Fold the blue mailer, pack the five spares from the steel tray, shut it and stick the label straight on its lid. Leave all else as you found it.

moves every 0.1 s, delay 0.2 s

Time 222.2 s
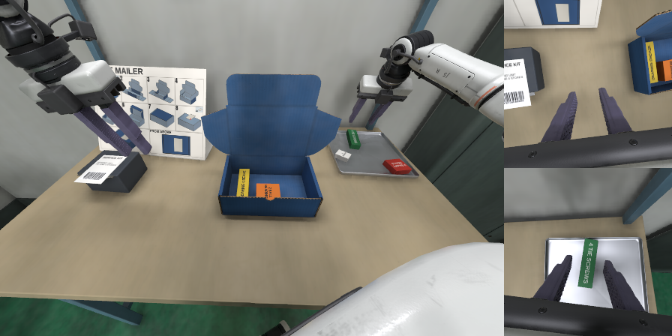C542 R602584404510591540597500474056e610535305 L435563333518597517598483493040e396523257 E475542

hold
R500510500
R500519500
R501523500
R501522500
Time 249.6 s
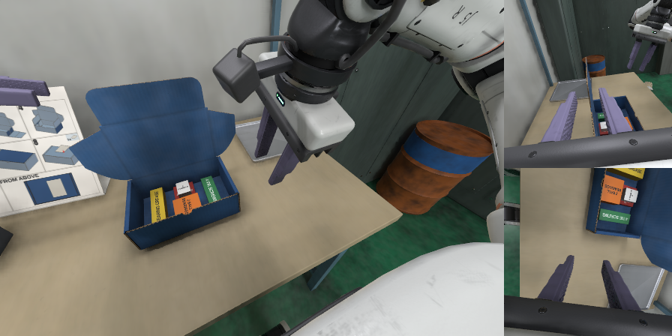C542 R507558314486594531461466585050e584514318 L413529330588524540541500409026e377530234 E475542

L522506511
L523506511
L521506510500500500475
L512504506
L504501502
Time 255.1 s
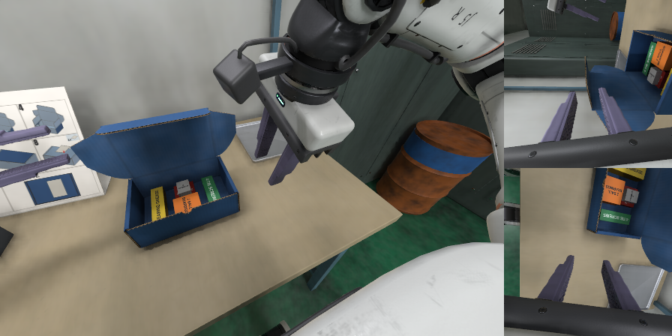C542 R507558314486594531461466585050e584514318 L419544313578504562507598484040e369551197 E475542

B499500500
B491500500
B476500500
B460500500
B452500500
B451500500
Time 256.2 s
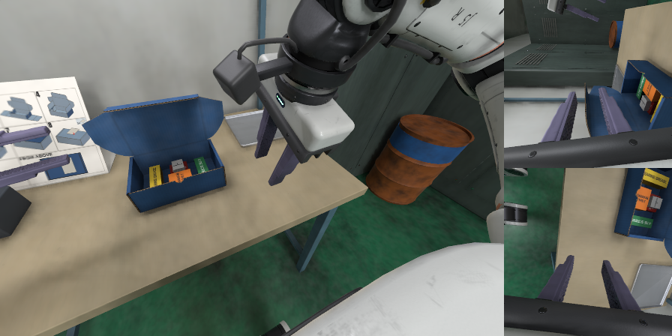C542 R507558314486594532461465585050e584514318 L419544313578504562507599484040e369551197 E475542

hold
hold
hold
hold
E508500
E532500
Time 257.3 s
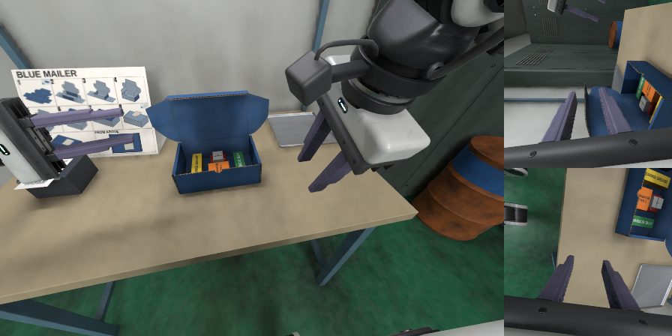C542 R536558305498594534493466594050e610514282 L454544336595504530501599483040e366551245 E495542

E563500
hold
hold
hold
hold
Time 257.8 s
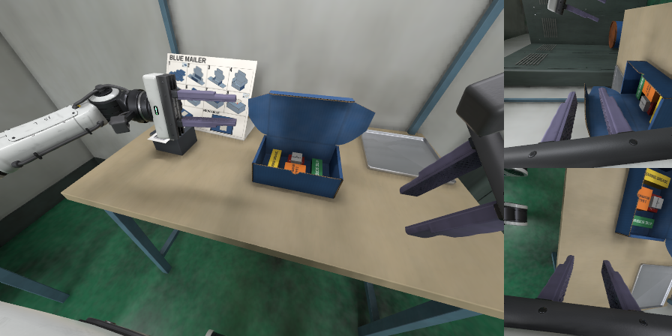C542 R559558288510594533525466591050e621514242 L492544345600504497495599483040e379551288 E515542

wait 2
R506499514500500502500 L501502507510506504510
R511498529500499504500 L502503513521513509500
R513499534500499504500 L504504516524515511500
R512498533500499504500 L503505516524515510500
R512496532501499504500 L502505517524515510500
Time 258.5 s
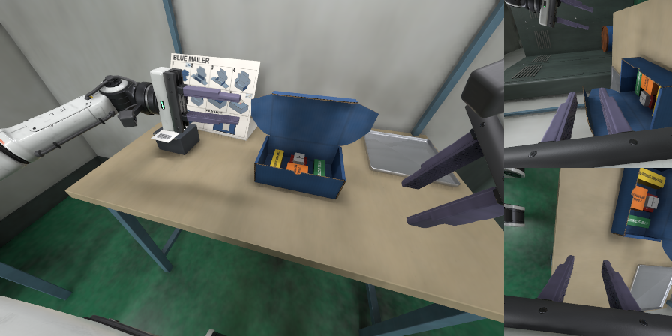C542 R562558294507594533526467591050e622517241 L493545348599512488488599500041e385551295 E515542

R513497533501499504500 L502505518524515511500
R513498533501499504500 L502504517524515511500
R512497533501499504500 L502505518524515510500
R512497533501499504500e496501507 L502505519524514510500
R512497533501499504500e495499508 L501505520524514510500
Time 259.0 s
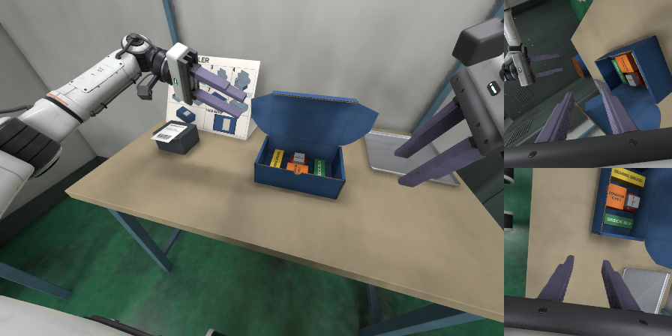C542 R570556314498594533527469591050e621521245 L494547358586543471478581554050e410541313 E515542

R512496533501499504500 L500504520525515510500
R512497533501499504500 L501504521525515511500
R512497533501499504500 L501505522525514511500
R512497533501499504500 L501504522525514510500
R512497533501499504500 L500504523525515510500
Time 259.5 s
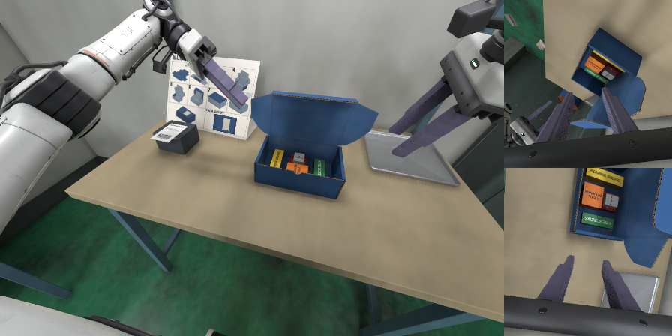C542 R576555331490594533528471592050e618521250 L495550368569568474486548586050e428528317 E515542

R512497533501499504500 L501503524525515511500
R512497533501499504500 L501502524524514511500
R512497533501499504500 L501502525524514510500
R511496532501500504500 L501502524524514510500
R511496530501500503500 L501501522522514509500
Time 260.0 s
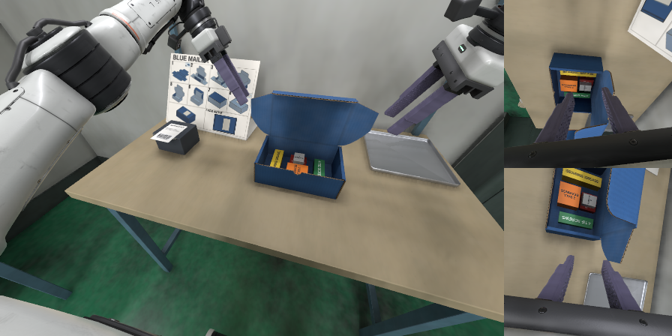C542 R584553351480593532528474592050e607521263 L495552382547588496511498599050e445517316 E515542

R507497520501500502500 L500500514514509506500
L501500506506503502500
hold
hold
hold
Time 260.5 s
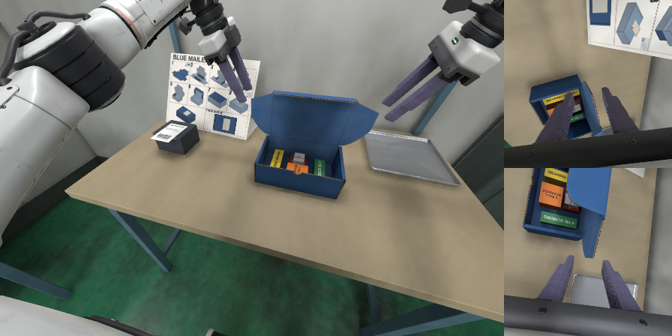C542 R588552361476591532528475592050e598519270 L496552389538591514529474592050e442517316 E515542

hold
R497512504500500500495 L505512501500500500495
R493524508 L509524503
R492530510 L511530504
R492527508500500500470 L511527502
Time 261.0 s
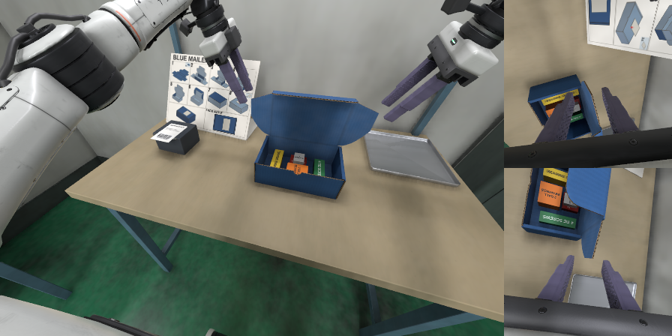C542 R587555362476591533529474592050e598521271 L497556390538591514529474592050e441520317 E515542

R494516501 L506516497500500500470
R496506493 L499506492
R497501488 L496501489
R497501489500500500485 L497501489500500499485
R499501494 L498501493
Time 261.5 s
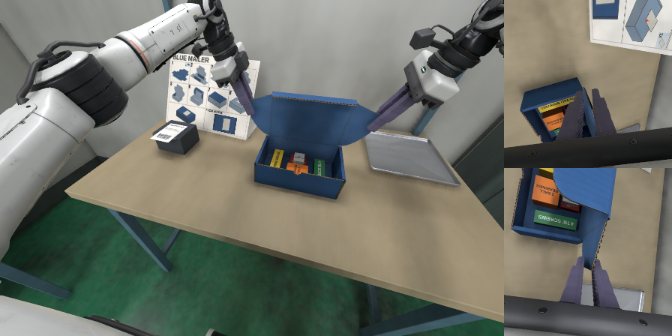C542 R584565363476591533529474592015e603526268 L500565388538591514529474592015e435525318 E515542

R500500499
hold
R500500499500501501500 L500499499499498500500
R498501494501510503500 L499501494499489497500
R496503489502520506500 L498502489499480495500
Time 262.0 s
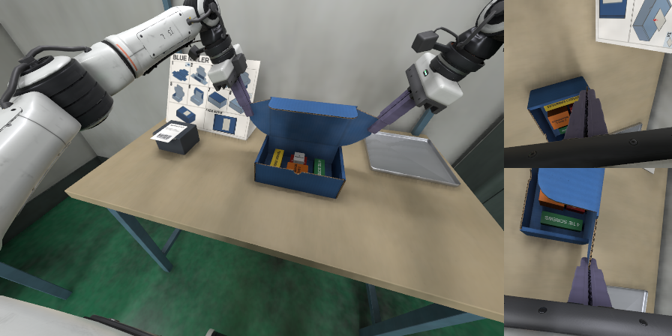C542 R583565360476591533529474592002e604527267 L499566386538591514528474593002e432526317 E515542

R493503487502525507500 L499503486498476494500e466502493
R492503488501525507500 L501503486497475493500
R491503489500525507500 L502502486497475493500
R490503490500525507500 L503502486496475494500
R489502492501525507500 L505501486496475494500
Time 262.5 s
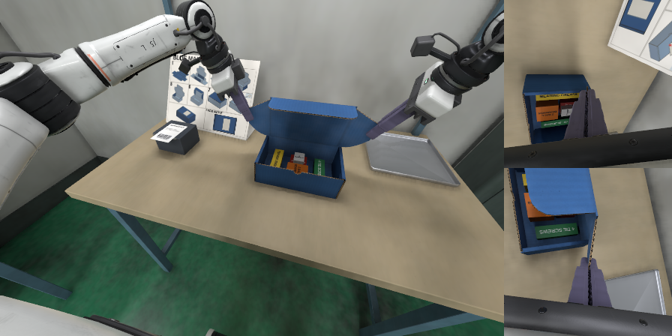C542 R580567355483588544565476572002e615530256 L499567380539588527486476596002e416527314 E515542

R488502493501525507500 L506501487497474494500
R487502494501525507500e499494500 L508501488497474494500
R487502495501525507500 L509501489497475494500
R486501496501525506500 L510501490498475494500
R485501497501525506500 L511500490498475494500
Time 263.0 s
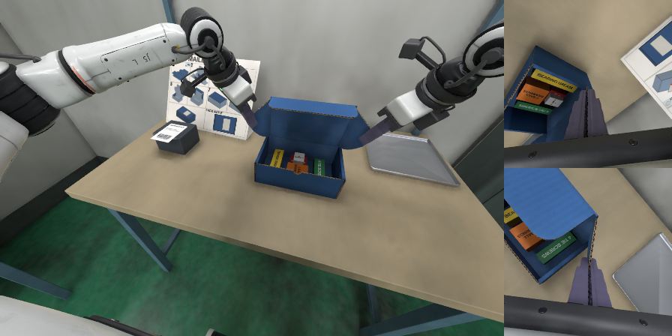C542 R574568351496585552594485532002e616528255 L502568373532586540440486579002e414526314 E515542

R485501499501525506500 L512500492498475494500
R485500500501525506500 L513500493498475494500
R486500502501525506500 L513499494498474494500
R487501502502523506500 L512500495499476494500
R491505499507514502500 L507504495505486495500
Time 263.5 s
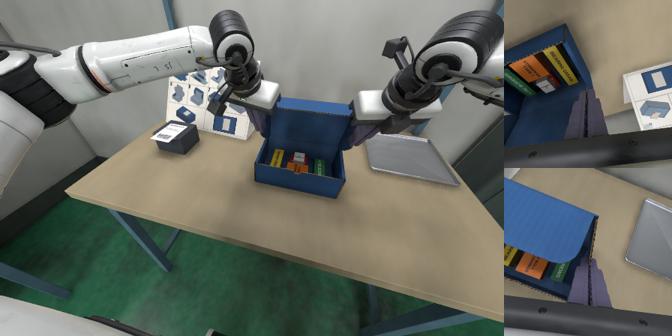C542 R566569350512585552599497483002e608526263 L508569368520585550409497541002e425523316 E515542

R495509495511505498500 L501508494511496496500e491502499
R497510493513501496500 L498510493513500496500
R498511493513500496500 L498510493512500496500
R499512494512499496500 L498511494512500497500
R499512494512500496500 L498511494512500497500
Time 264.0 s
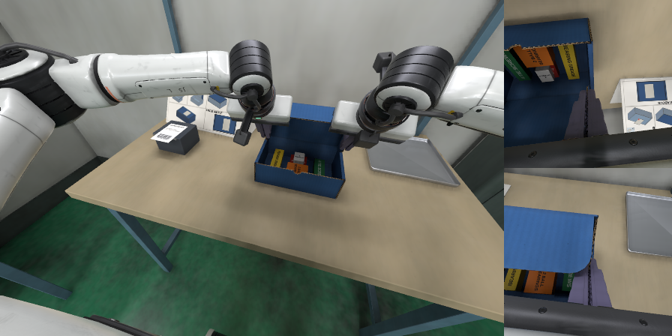C542 R562572349522574564594502466002e610529263 L510573365518573565403502525002e422525316 E515542

R498512495512500497500 L498511495512500497500
R499513496512500496500 L498512496512500497500
R499513496513500496500e501513500 L499512496512500497500
R499512497511500497500 L500511497511500497500e503511502
R499508498506500498500 L500506498506500498500e502505501
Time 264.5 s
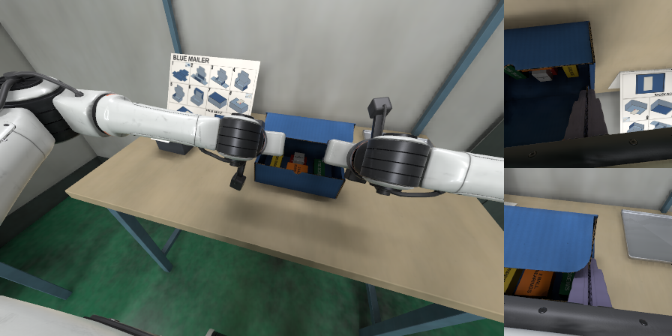C542 R562579346526553581594503467002e612537261 L509579362523553582403503526002e420534316 E515542

L500502499
hold
hold
R500501499499500500516
hold
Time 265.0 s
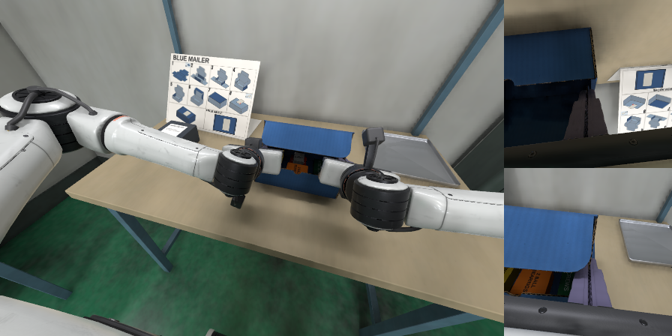C542 R561581346528545585594504467002e612539261 L509582362525545586403504526002e420535317 E515542

hold
hold
R500500500
hold
R500499498
R497493489
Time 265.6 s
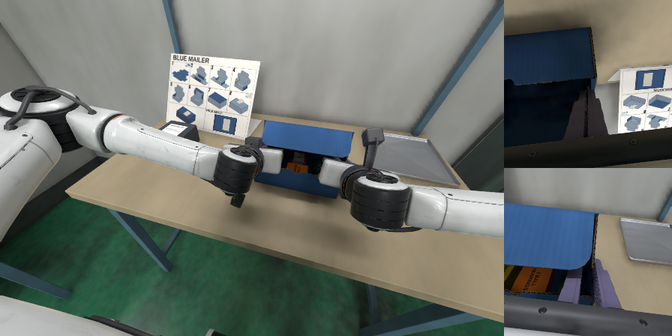C542 R561582345528545585594503467018e612539261 L509582362525545586403504526002e420535317 E515542

R494488479500499500500
R493486474500499499500
R497486474
R517487479
R535487486499498499500e531490459
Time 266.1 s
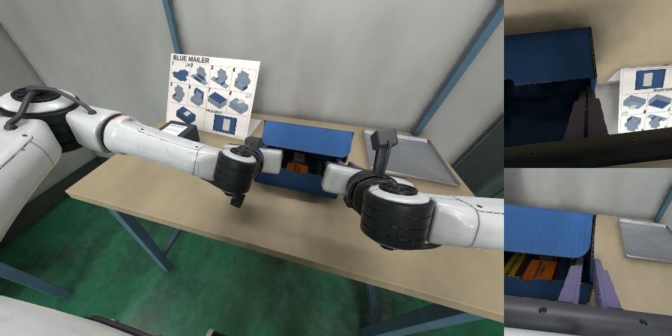C542 R559577336527545585595503469018e613537260 L509582362525545586403504526002e420535317 E515542

R529484497495489498500
R513480508492480496500
R504477513491475495500
R501476514490473494500
R500475514490472494500
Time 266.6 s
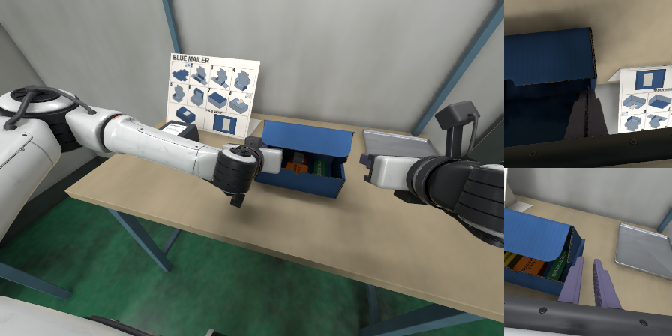C542 R570567333511552585599496489018e626531240 L509581362525545586403504526002e420535317 E515542

R499475513491472495500
R500476512491472495500
R499477511490472494540
R492482509490471494540
R484488506490471494540
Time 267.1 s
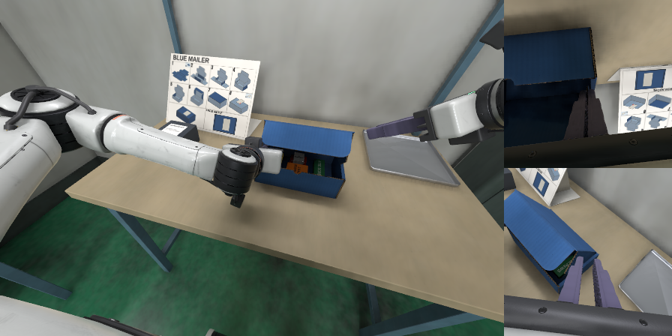C542 R570554341476567570590489541018e628524231 L509581362525545586403504526002e420535317 E515542

R477494504490472494540
R471498503491472494536
R470501503491472494500e465489543
R471502503491474494500
R467505505493480496500
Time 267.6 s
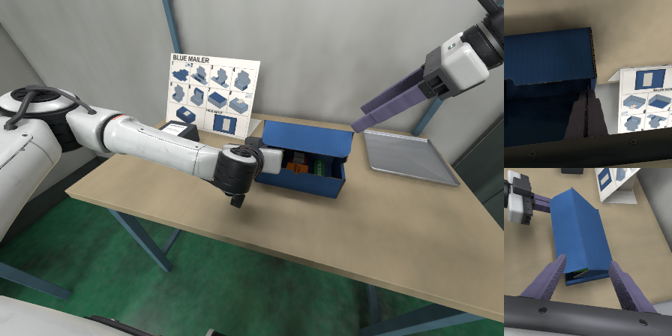C542 R559549344454581536554493584076e617519251 L509581362524545586403504526002e420535317 E515542

R462511508496488497500
R459517511499495498500
R460518512
R475511508500500500500
R492504503
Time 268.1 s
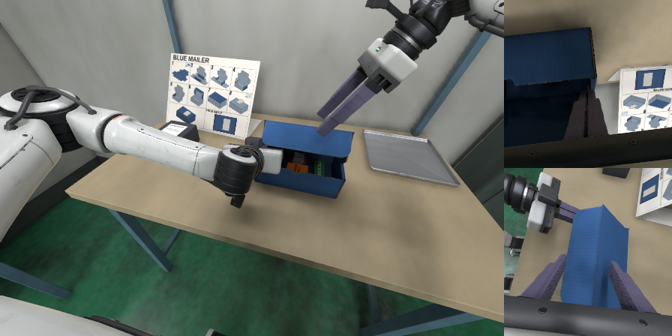C542 R536556349453587515529500596076e595518272 L509582362525545586403504526002e420535317 E515542

R500500501
hold
R500500500
R500504500
R500508500
R500510500501500500500
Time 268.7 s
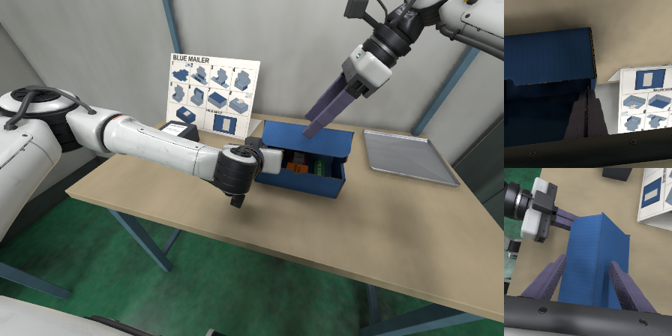C542 R534557349453587515529500596076e593519273 L509582362525545586403504526002e420535317 E515542

R501510500
R501510500
R500509500 L500501500500500500516
hold
hold
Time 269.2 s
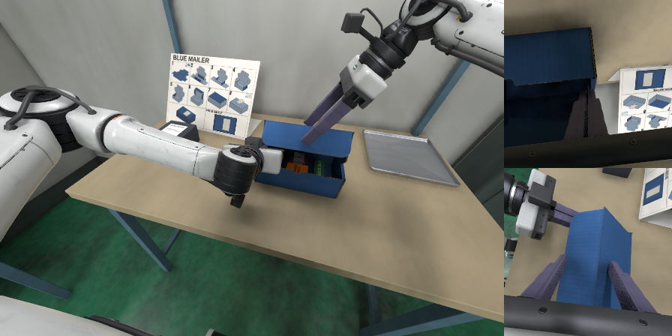C542 R534562350453587516529499596076e596521272 L509582362525545586403504526002e420535317 E515542

L501500500
hold
L500499500
L499498498
L496493489
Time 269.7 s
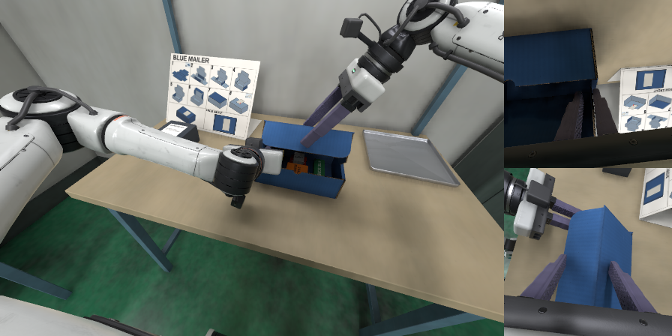C542 R534562350453587516529498596077e596521272 L509582361525545586403504526018e421535317 E515542

L493488479500500501500
L491486473500501501500
L490486475
L484489488e484492495
L477492502e475491490
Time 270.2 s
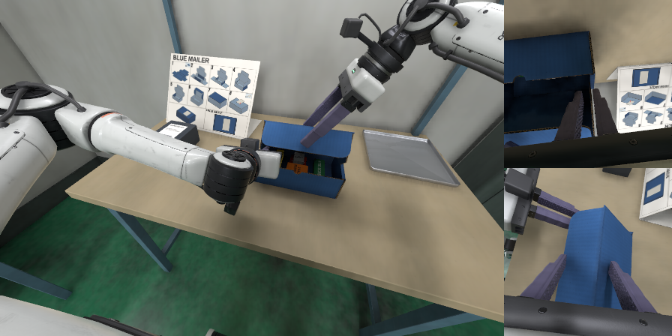C542 R534563350453587516529498596077e596521272 L507577353525545586404503527018e419533316 E515542

L473494508
L475494508
L485496505
hold
R500501500
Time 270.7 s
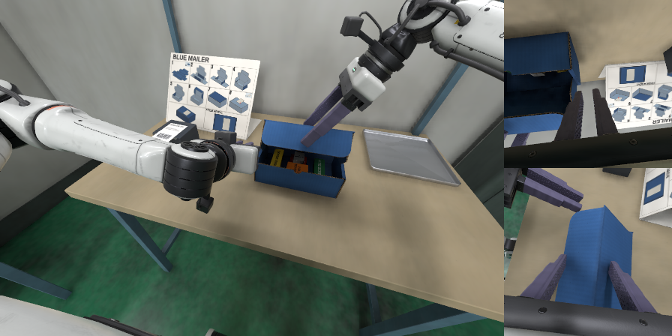C542 R534562349453587516529498596077e596521272 L495572353525545585404503527018e405530311 E515542

hold
hold
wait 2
L500500501
hold
hold
